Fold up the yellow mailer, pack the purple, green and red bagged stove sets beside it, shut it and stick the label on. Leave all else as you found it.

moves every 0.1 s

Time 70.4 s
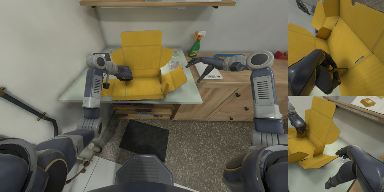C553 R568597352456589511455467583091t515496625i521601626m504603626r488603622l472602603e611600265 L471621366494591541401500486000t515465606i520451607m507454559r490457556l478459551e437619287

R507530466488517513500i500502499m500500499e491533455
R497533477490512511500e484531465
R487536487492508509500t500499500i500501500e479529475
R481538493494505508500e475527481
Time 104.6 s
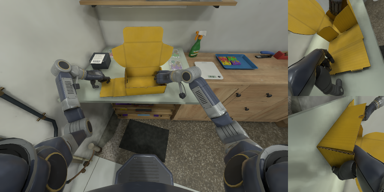C553 R529623368509571570401510502005t515543622i521563624m504563624r488563622l472564609e591612277 L432627360505598518411513456033t515486609i515420611m506457574r490460566l479461560e427619282

L505502499
L509504499
L510503499
L509500500
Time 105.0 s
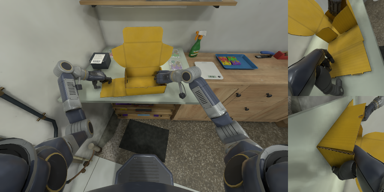C553 R529623368509571570401510502005t515543622i521563624m504563624r488563622l472564609e591612277 L434628360505598518411513456033t515486609i515420611m506457574r490460566l479461560e428620282

L508500500
L507500500
L504500500
L502499500
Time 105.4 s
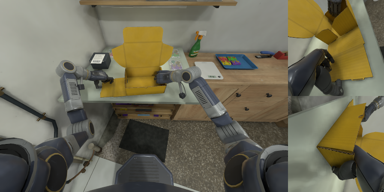C553 R529623368509571570401511502005t515543622i521563624m504563624r488563622l472564609e592612277 L437628360505598518411513456034t514487610i515420611m506457574r490460566l479461560e429620282

L502496500t501500500
L503492500
L502489500
L502488499
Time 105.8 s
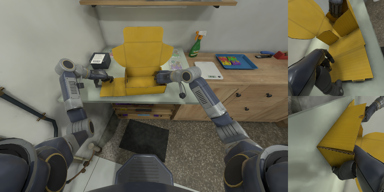C553 R529623368509571570401510502005t515543622i521563624m504563624r488563622l472564609e592612277 L437626361505598518411513456035t514488610i515420611m506457574r490460566l479461560e429619283

R500504500503500500500 L504488499t502499499
L505487500
L506486500t502498499
R500504500503499499500 L507486500
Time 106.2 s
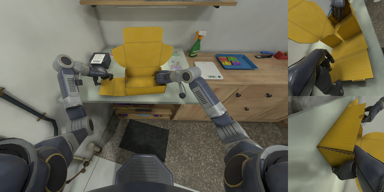C553 R530623368509571570401511502005t515543622i521563624m504563624r488563622l472564609e592612277 L438620361505598518411513456035t515488610i515420611m506457574r490460566l479461560e428617285

L509486500t502497499
L511485500
R500503500503500500500m500494498r500495498 L512485500
L513486501500501499500t502498499
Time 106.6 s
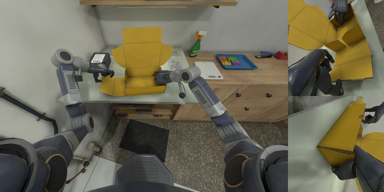C553 R530623368511571570401513502005t515543622i521563624m504563624r488563622l472564609e592611278 L441614361505598518411513456034t515487609i515420611m506457574r490460566l479461560e429615287

R500503500503499500500 L514487501500501497500
R500503500503499499500 L515489501500500495500t503498499
L516490500500500495500
R499503500 L517488500500500494500
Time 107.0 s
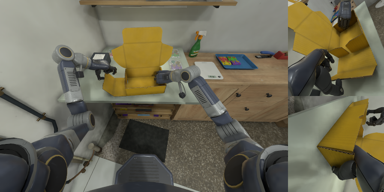C553 R530623368511571570401514502005t515543622i521563624m504563624r488562621l472564609e592611278 L447609361510598518412517457033t515486609i515420611m506457574r490460566l479461560e430614290

R499503500504500500500 L519485501500500494500
L518483501500500496500t502500500
R500504500503500500500 L511489501500500498500
L504496500
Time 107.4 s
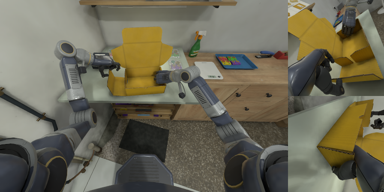C553 R529623368511570570401514502005t515543622i521563624m504563624r488562621l472564609e591611278 L453603362516597517413522457033t517486609i515420611m506457574r490460566l479461560e432612292

hold
Lt500500501
L502499500t499501501
L507496501500500498500
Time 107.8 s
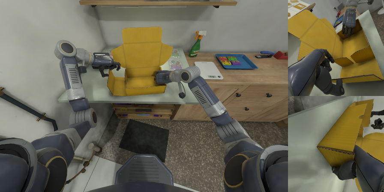C553 R529623368511570570401514502005t515543622i521563624m504563624r488562621l472564609e591611278 L454603362517597517413523457034t517487609i515420611m506457574r490460566l479461560e432612292

L514493502500501497500t499500500
L518491502500501496500
L520490502500501496500
L521489501500502496500
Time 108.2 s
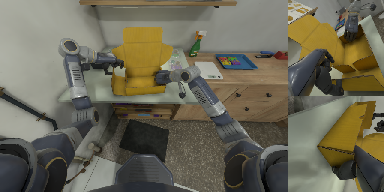C553 R529623368511571570401514502005t515543622i521563624m504563624r488562621l472564609e591611278 L461599363522596517413527458034t515487610i515420611m506457574r490460566l479461560e435611294

L523489500499502496500t501499499
L524492500499502495500
L526494500500503495500
L528496500500503496500t502499500
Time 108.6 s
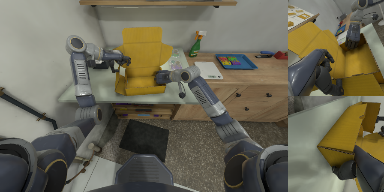C553 R529623368511570570401514502005t515543622i521563624m504563624r488562621l472564609e591611278 L471596364529594515414533461034t516487609i515420611m506457574r490460566l479461560e439610296

L529497500499503496500t502500500
L529501499500503496500
L528505499501503496500
L527508499502503496500
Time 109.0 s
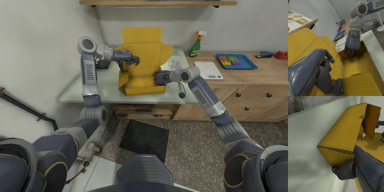C553 R529623368511570570401514502005t515543622i521563624m504563624r488562621l472564609e591611278 L484596364535593514414537465033t517486609i515420611m506457574r490460566l479461560e444610296

L526511499502503496500
L521516498501504496500
L515520498501505496500t501501501
L507522498501503497500
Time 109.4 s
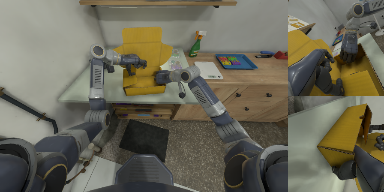C553 R529623368511571570401514502005t515543622i521563624m504563624r488562621l472564609e591611278 L493602363541590513414543471033t517486609i515420611m506457574r490460566l479461560e447614292

L501520499
L498513499
L498503499
L495489499
